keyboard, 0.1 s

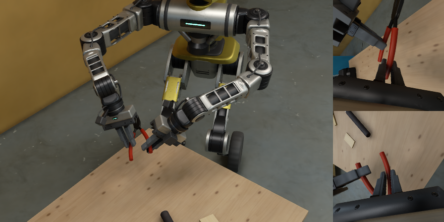R -140 1019 1158, 33 91 -24, -92 37 12, 12. L -81 1016 1130, -72 69 -4, 67 71 21, 12. Camera 1174, -1 61 79, 100 2 0

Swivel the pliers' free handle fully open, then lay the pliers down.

R> x12 L> d2 r1 k1 q1 x12
